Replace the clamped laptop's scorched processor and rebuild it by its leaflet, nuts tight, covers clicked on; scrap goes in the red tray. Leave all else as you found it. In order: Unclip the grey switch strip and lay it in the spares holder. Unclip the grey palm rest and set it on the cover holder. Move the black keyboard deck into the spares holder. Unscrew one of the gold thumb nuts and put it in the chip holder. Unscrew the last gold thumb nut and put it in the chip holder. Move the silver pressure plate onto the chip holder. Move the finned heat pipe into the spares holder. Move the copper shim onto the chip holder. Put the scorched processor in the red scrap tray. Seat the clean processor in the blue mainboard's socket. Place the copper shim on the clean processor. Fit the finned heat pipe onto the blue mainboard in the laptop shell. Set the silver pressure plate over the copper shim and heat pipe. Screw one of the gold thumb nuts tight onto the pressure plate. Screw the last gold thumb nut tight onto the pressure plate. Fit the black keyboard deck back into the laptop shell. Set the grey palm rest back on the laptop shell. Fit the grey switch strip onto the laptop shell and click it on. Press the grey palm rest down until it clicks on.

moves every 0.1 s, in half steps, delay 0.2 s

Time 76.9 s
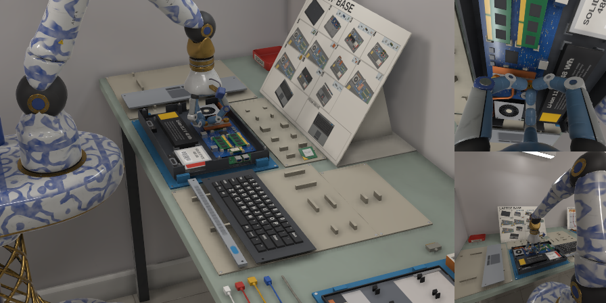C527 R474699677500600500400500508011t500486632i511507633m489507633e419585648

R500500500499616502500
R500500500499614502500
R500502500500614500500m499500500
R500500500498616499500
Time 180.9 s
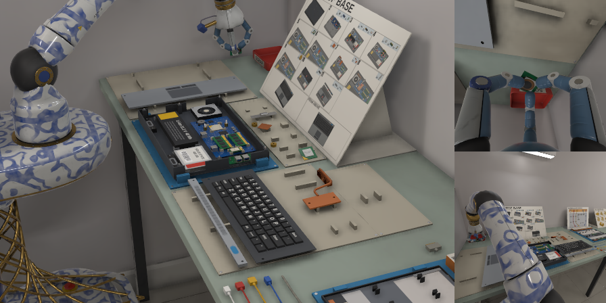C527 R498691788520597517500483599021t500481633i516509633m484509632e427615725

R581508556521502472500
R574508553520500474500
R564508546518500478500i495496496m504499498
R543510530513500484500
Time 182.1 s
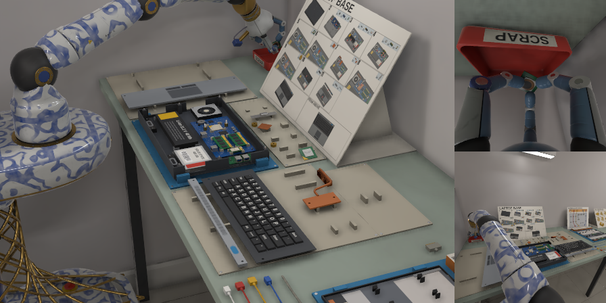C527 R526695809548579539491461591021t500481633i516509632m484509632e435637731

R499524506503500495500
R499522502
R500516500
R500514500
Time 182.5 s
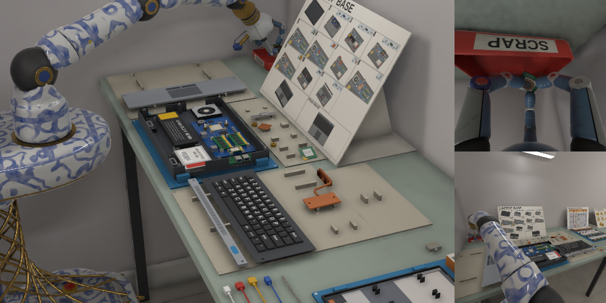C527 R526698810550577540490459591021t500481633i516509632m484509632e435637732

R498510499
hold
R500500500
hold
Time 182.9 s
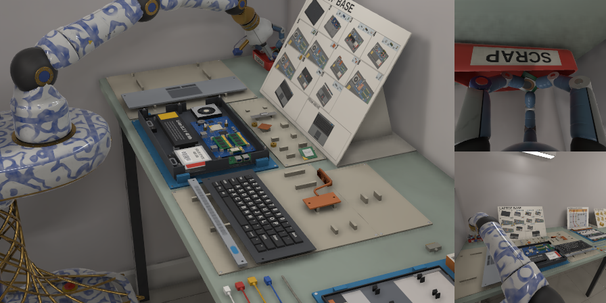C527 R526701810550576540490459591021t500481633i516509632m484509632e435638732

Ri497497498m502499499
Rt500501499i499499499m501500499
Rt500499500i501500500m499500500
Rt500498500i501501500m499501500
Rt500497500i502501500m498501500
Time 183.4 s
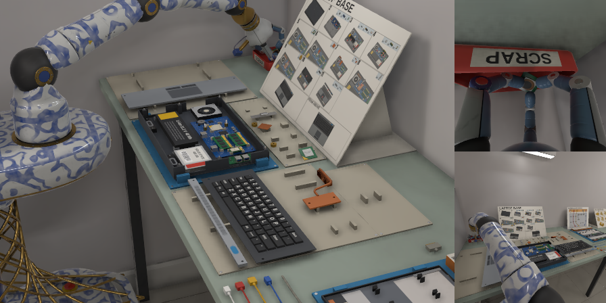C527 R526701810550576540490459591022t500481633i516509632m484509632e435638732

Rt500495500i504503500m495503500
hold
Rm497502501
hold
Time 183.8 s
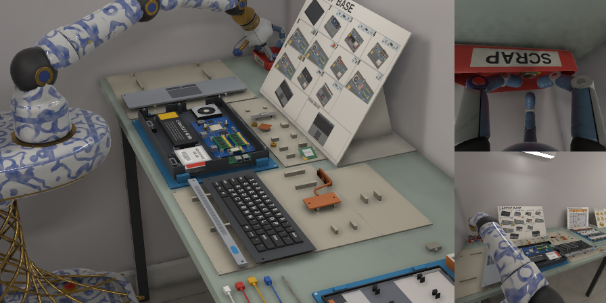C527 R526701810550576540490459591029t500476633i519511632m481511632e435638732

hold
Ri501500500
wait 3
R498496499
R495484497
R494468495
R492452494
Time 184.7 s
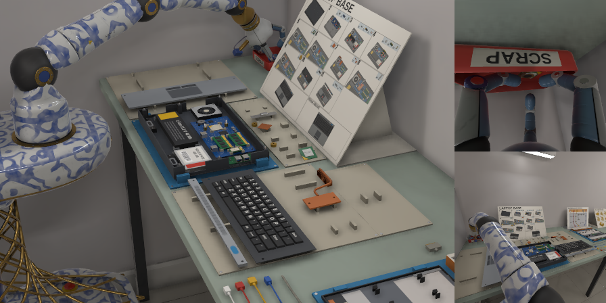C527 R526701810550576540490459591033t500475633i521512632m479512633e435638732

R487446489499502502500
R468458466496510507500
R446476442495518511500
R432488426494524513500
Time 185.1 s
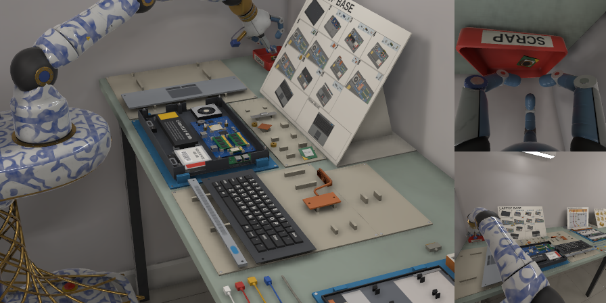C527 R524692808550576540490459591033t500475633i521512632m479512633e433631730

R430496420493526514500
R429498418492526516500
R430498416489526517500
R436498414489528517500
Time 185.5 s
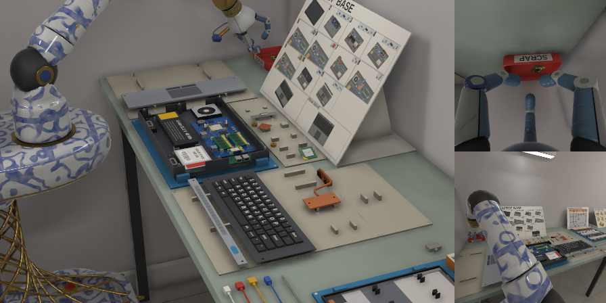C527 R511689793550582530508461592033t500475633i521512632m479512633e422611726

R444498411492528516500
R455500403494528517500
R463500399495528518500
R479498395495530518500
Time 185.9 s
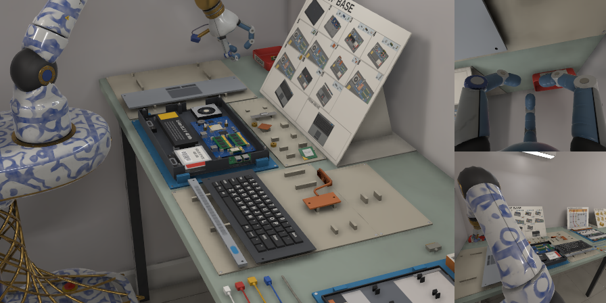C527 R499689777545587518527467590033t500475633i521512632m479512633e411599721

R491498393495530518500
R506500389497528519500
R517500390500528518500e518496469
R523500391500526518500e521500472
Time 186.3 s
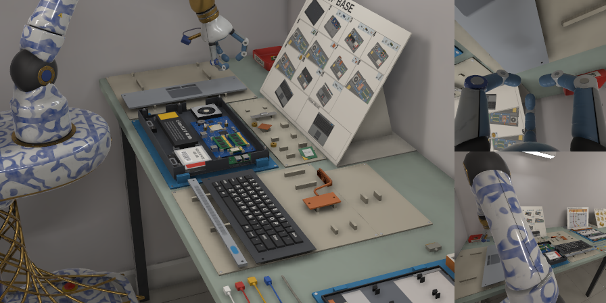C527 R492689752536593506552474582033t500475633i521512632m479512633e408593713

R524500394501526516500
R526500395503526517500
R526500395503526517500
R527500393501526516500
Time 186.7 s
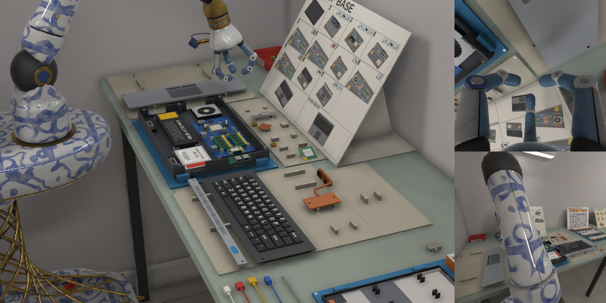C527 R496689729525597501569481569033t500475633i521512632m479512633e412592706

R525500392502526514500
R525500392502526514500
R523500395501524516500
R522500403502522514500
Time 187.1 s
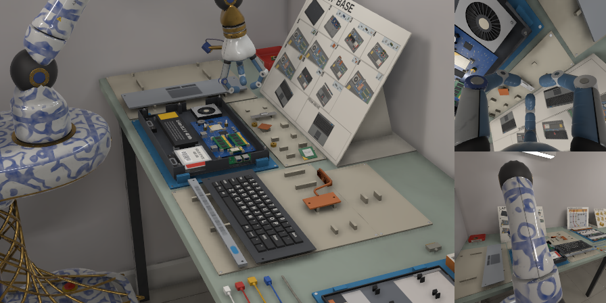C527 R500689709515599500582488556033t500475633i521512632m479512633e420595699

R521500414501522512500
R514500436500516509500
R509502460500510504500
R505500480
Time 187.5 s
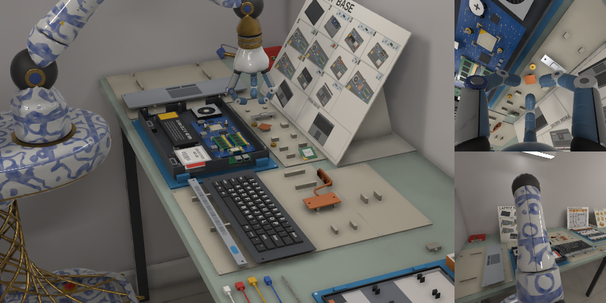C527 R505689685503600500592498539033t500475633i521512632m479512633e428600692

R501500494500502500500
hold
hold
hold
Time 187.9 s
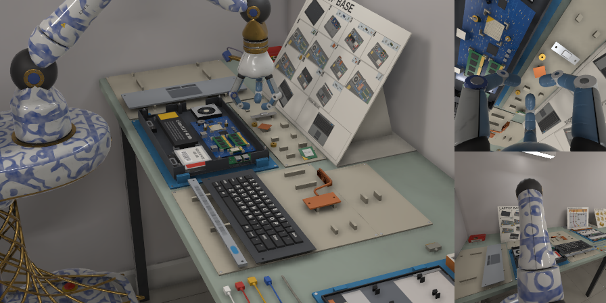C527 R506689679500600500594500534033t500475633i521512632m479512633e431602689

B500494500
B501482500
R502500496 B501469500
B501460500
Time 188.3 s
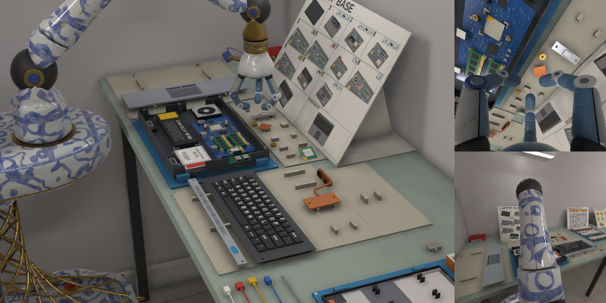C527 R507689678501600500594500534033t500475633i521512632m479512633e431602689

B501453500
B502449501
B502449501
B501453500
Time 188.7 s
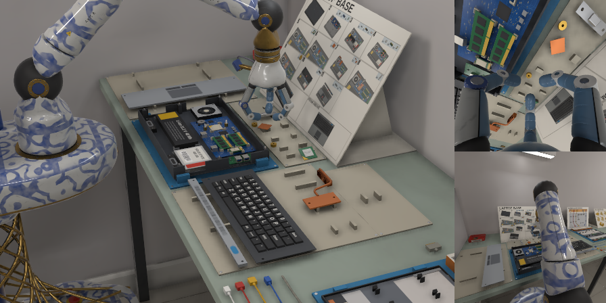C527 R514689661500600500594500534033t500475633i521512632m479512633e437602673

B501460500
B501469500
B501481500
hold
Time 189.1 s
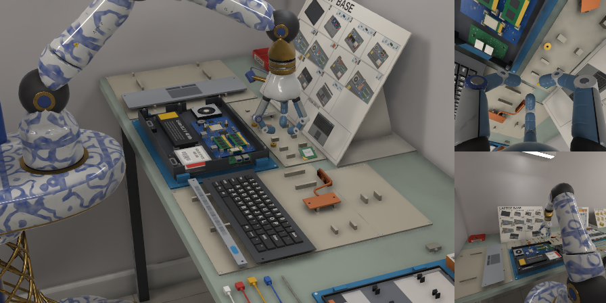C527 R520689643500600500594500534033t500475633i521512632m479512633e444602655

hold
hold
hold
hold
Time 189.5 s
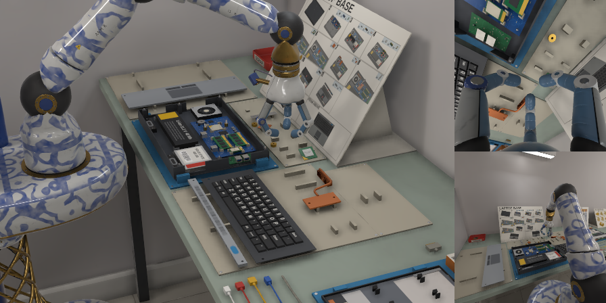C527 R522689641500600500594500535033t500475633i521512632m479512633e446602650

hold
R509502500506500501500t500501499m501500500
R519504503514500503500t500506497i494497497m506496497
R530508502524500505500t500503500i498499500m502499500
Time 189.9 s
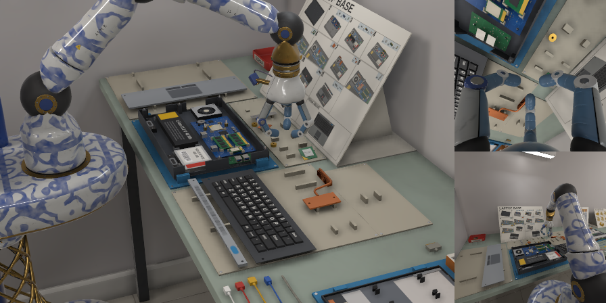C527 R522689641500600500594499535033t500475633i521512632m479512633e446602650

R538510504530500506500t500504498i494497497m506496497
R545514505534500508500t500509495i488493493m512493492
R544516506534500508500t500499501i501501502m498501501
R536528505530500506500i505503504
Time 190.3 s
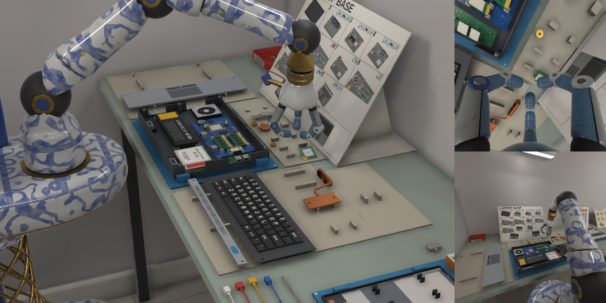C527 R529691642496598518594498534022t500480631i516509630m484509630e453609644

R526540502523502503500
R515540501513502502500
R504532500
R500518500503500499500
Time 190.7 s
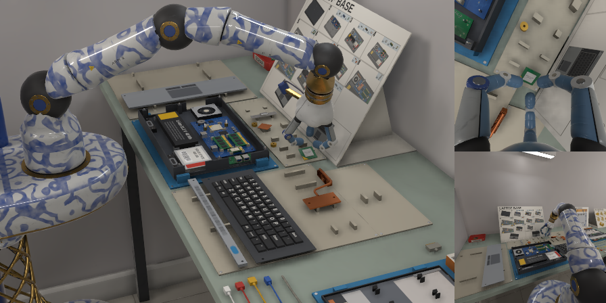C527 R536698644491593536594496534027t500478633i518511632m482510632e462624635

hold
hold
hold
hold
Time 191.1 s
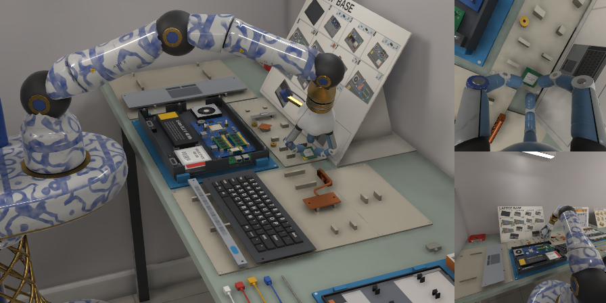C527 R536701644491592537594495533028t500478633i519511633m481511632e464626634

hold
hold
R501500498
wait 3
R500508504498498504500
R501518512496496509500
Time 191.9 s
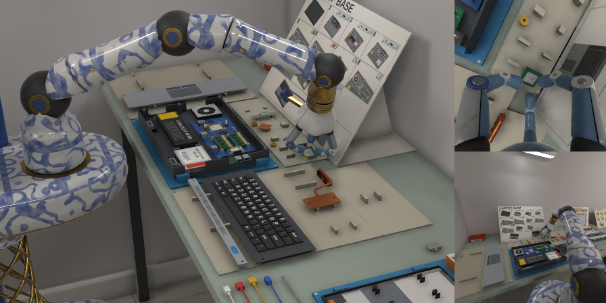C527 R536701644491592537594495533028t500478633i519511633m481511632e464627634

R500520513
R498516508
R498508504
hold
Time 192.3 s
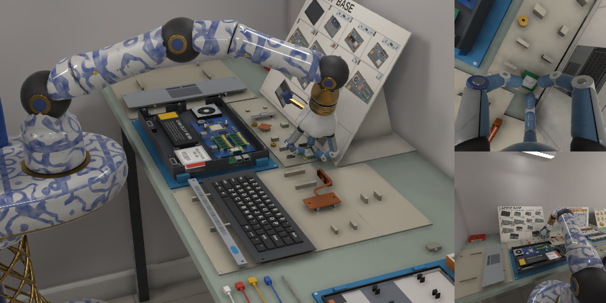C527 R536704646487593535594500535028t500478633i519511633m481511632e466631635

R500500500
hold
Rt500504500i498499500m502499500
Rt500506500i496498500m504498500
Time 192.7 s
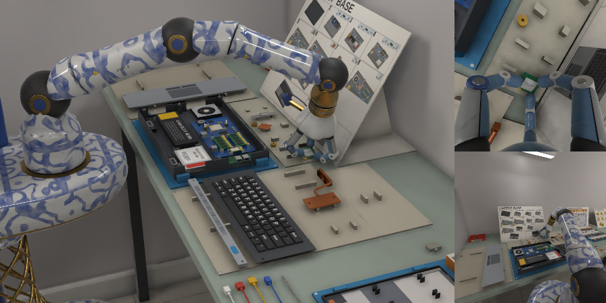C527 R536705646487593535594499535028t500478633i519511632m481511632e466631635

hold
Rt500504500i496498500m504498500
Rt500500499i499499499m501499499
Rt500502498i496497497m504498497
Rt500503497i495497496m505497496
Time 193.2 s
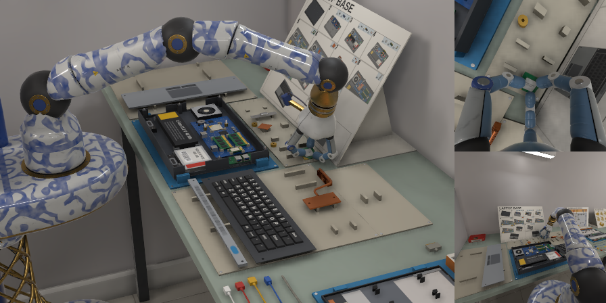C527 R536705646487593535594499535021t500482633i516510633m483510633e466631635

R500500500t500503498i495497497m505498497
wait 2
R501490498
R502478496
R499456497499502502500
R493442501499506502500
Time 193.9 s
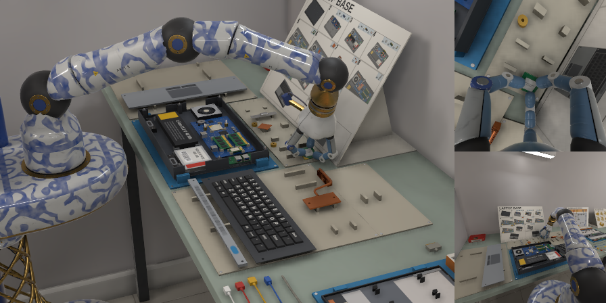C527 R536704646487593535594499535021t500482633i516509633m483509632e466631635

R480452512495516502500
R464476522491528504500
R457490528491534504500
R455496527491534504500
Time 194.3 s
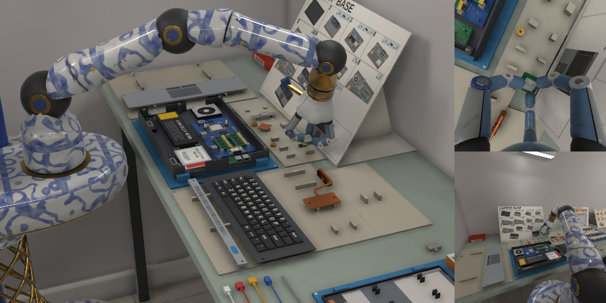C527 R534695646489593535596501529021t500482633i516509633m483509632e463624637

R455498527491534504500
R457498528491534504500
R457498528490534506500
R455498527490534506500
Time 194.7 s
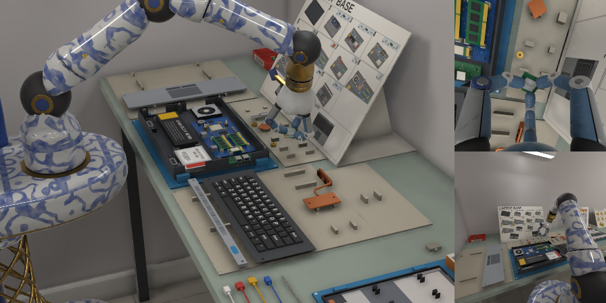C527 R525694652495595531600505504021t500482633i516509633m484509632e453609644

R455498527491534504500
R457498528491534504500
R458498526488534505500
R458498526488534505500
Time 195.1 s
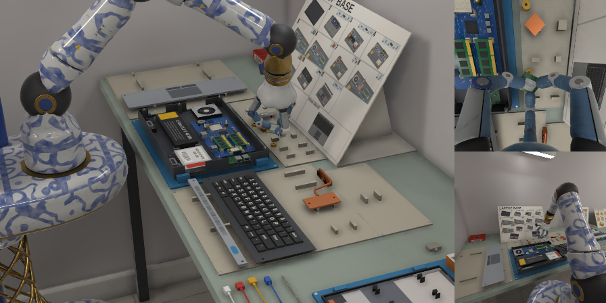C527 R516694658499597526597507477021t500482633i516509633m484509632e444600650

R457498528491534504500
R457498528491536504500
R457498528491536504500
R457498528491534504500
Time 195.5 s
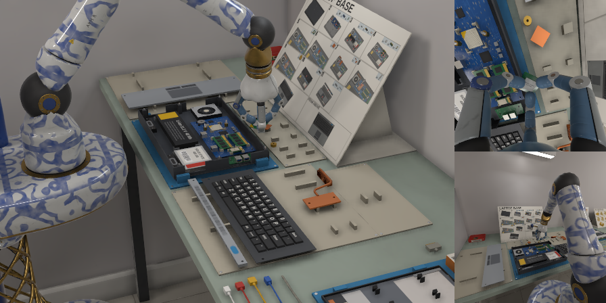C527 R506694663502598519587508452021t500482633i516509633m484509632e435594656

R458498526491534504500
R458498526491534504500
R458498526491534504500
R457500528489534504500
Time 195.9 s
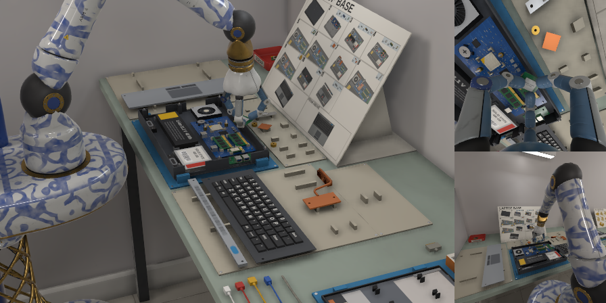C527 R497694669503599513571507430021t500482633i516509633m484509632e427590661

R457500528489534504500
R458500526491534504500
R462504523493532505500
R468512520494528504500e483502525
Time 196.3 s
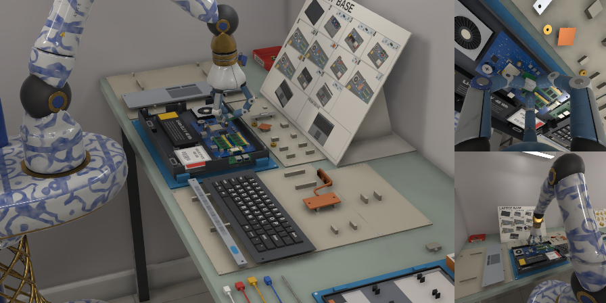C527 R488694674503600505551503414021t500482633i516509633m484509632e419588664

R480520512495516502500e496506525
R492526507496506503500e508508515
R500518500e510506507
R500506500e504502502
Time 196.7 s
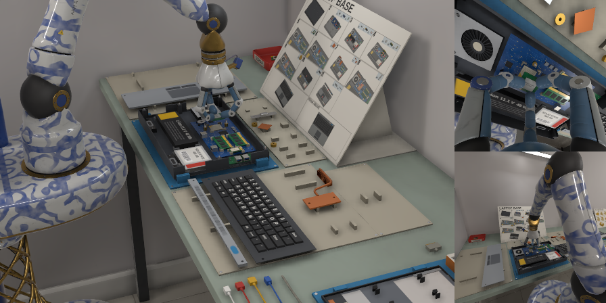C527 R481696678501600500533500406021t500482633i516509633m484509632e416588669

Re498500499
hold
hold
hold
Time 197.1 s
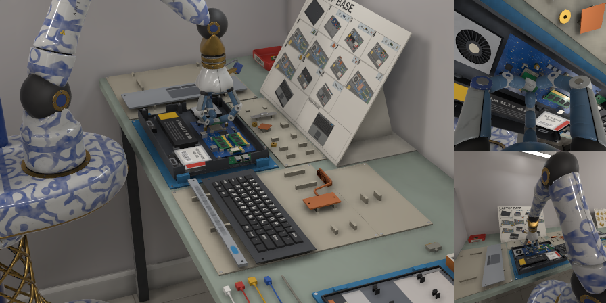C527 R481699679500600499533500405021t500482633i516509633m484509632e417588670

R499508502
R498516504
R499516502501502498500
R500514500
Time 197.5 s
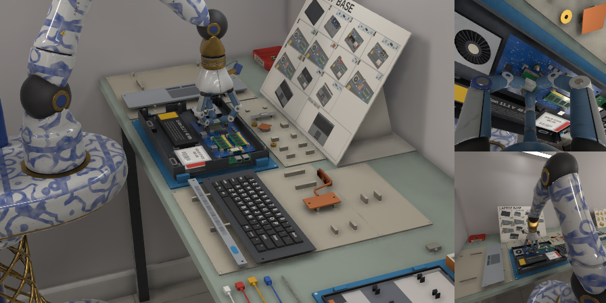C527 R481700679500600499533500406021t500482633i516509633m484509632e417589670

R498512499
R500510500
hold
hold
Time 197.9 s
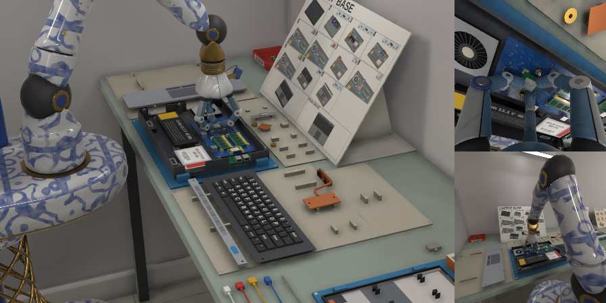C527 R481703679500600500532500405021t500482633i516509633m484509632e418590671

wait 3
R500494500i495498497m504497497
R500486500
R500480500
R500480500
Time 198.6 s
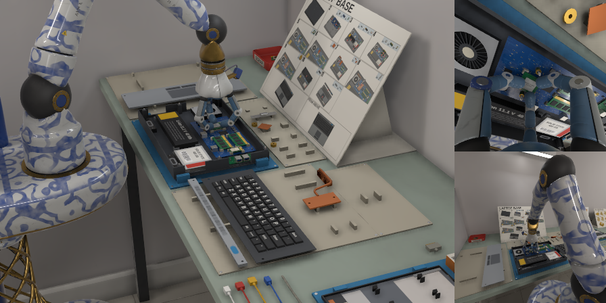C527 R481702679500600500532500405021t500482633i516509633m483509632e418590671

R500486500
Rt500502499
Ri497498498m503498498
hold
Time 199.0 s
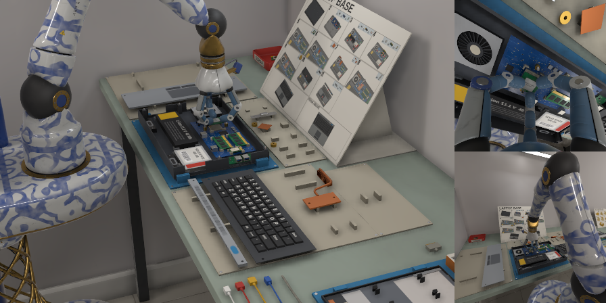C527 R481699679500600500532500405021t500482633i516510632m483509632e416588669

hold
R500508500500496500500
R500516500500492500500
R500516500
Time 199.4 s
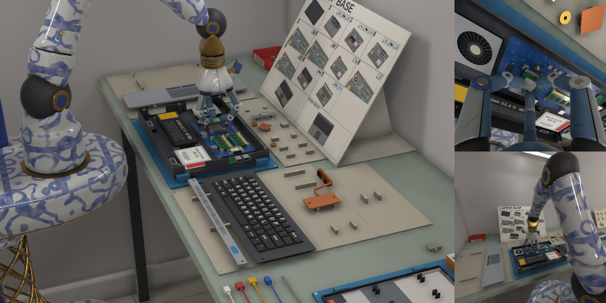C527 R481699679500600500532500405022t500482633i516509632m483509632e416588669

R498512499
R500510500
R500510500
hold
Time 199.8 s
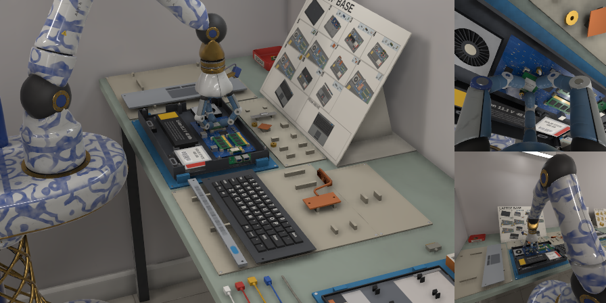C527 R480702679500600500535500406022t500482633i516509632m483509632e418589670

hold
Ri496498498m504498498
hold
Ri495497498
hold
Rm505497497
hold
Ri496498498m504498498
Rt500501499i499499499m501499499
Rt500499500i501500500m499500500
Rt500498500i501501500m499501500
Rt500497500i502501500m498501500
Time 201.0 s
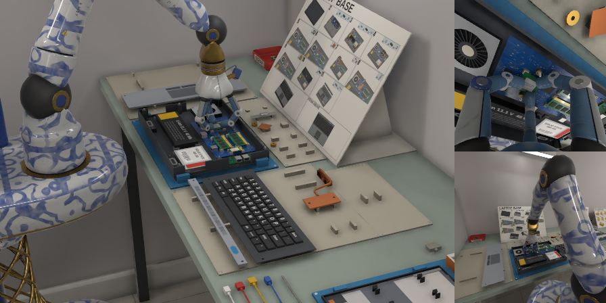C527 R481703679501600500535500406022t500482632i516509632m483509632e418590671

Rt500497500i503502500m497502500
Rt500493501i506504501m493504501
Rt500490501i509505501m490506501
Rt500490500i509506501m490506501
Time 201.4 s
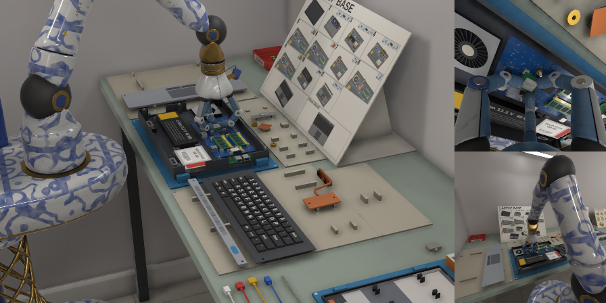C527 R480703679501600500535500406026t500479632i518510631m482510631e419590671

Rt500495500i508505501m492505501
Rt500501500
Ri505502502m501500501
hold
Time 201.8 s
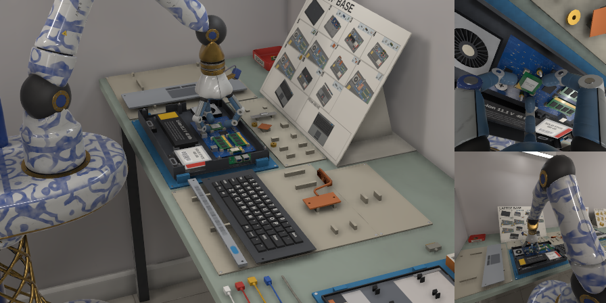C527 R480703679501600500535500406046t500469633i526515631m472516632e418590671

Ri498499501m503499501
Ri496498500m503499501
hold
R501498498m502500500
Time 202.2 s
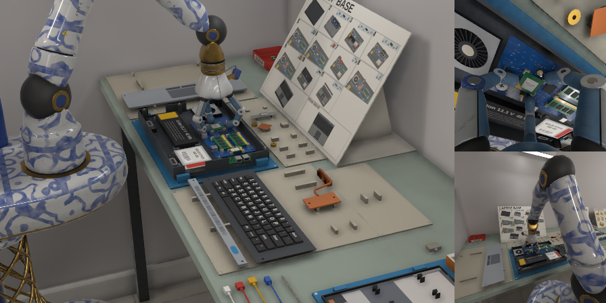C527 R480703679500600500535500406045t500471633i528516633m473515633e419590671

R501480498i498499499
R503462499500494500500i497499499m503500499
R513456502500472500500i498499499m501500499
R527460505501446503500
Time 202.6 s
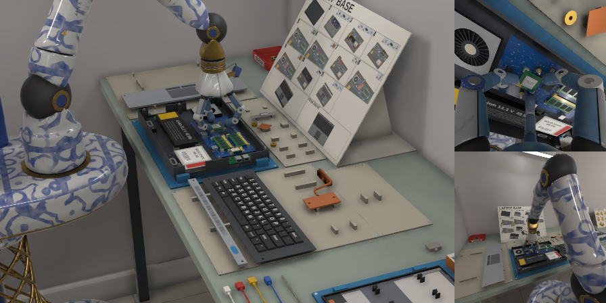C527 R481700679500600500536500407042t500471633i526515633m475515633e418589670

R536476505501428503500m499500500
R538492505500420500500
R538500505500418500500
R538502504502418501500
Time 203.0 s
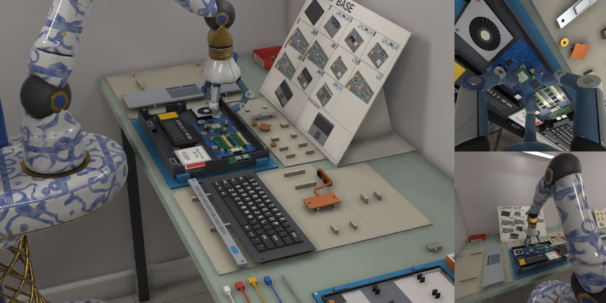C527 R486693680500600500571500430041t500471633i524514632m476514633e419588667

R538502504502418501500
R538500504500416500500
R538500505500416500500
R539500506502418501500
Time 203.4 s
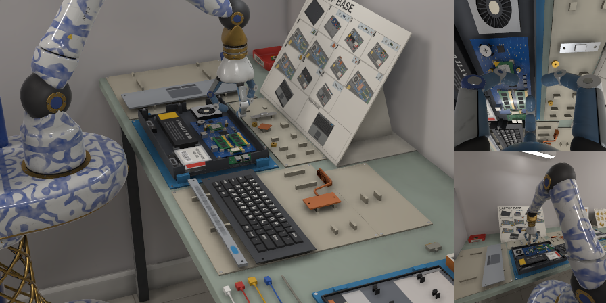C527 R495693681500600500599500484041t500471633i524514632m475514633e426591666

R540500505503418499500e530518497
R538500504503416499500
R538500505501416498500
R538504504500420500500
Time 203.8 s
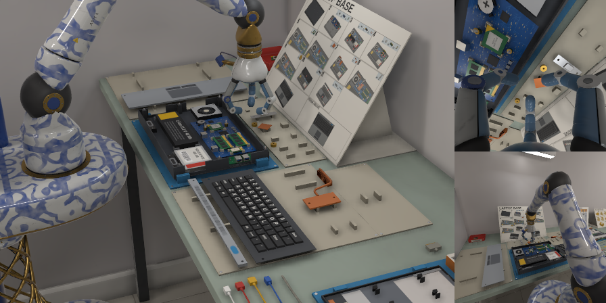C527 R503693682500600500589500545041t500471633i524514632m475514633e433595665

R532518503500432500500
R525532504501446498500
R514534503501468498500
R504528500
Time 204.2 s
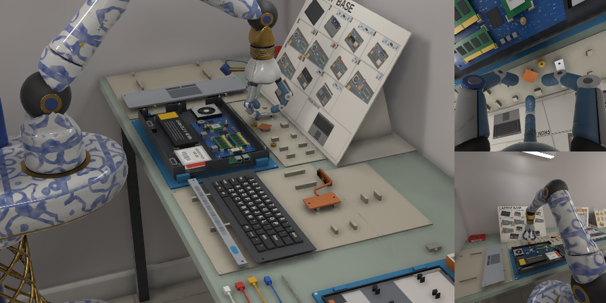C527 R511696683500600500552501585041t500471633i524514632m475514633e440600663

R500516500
R498506499
hold
hold
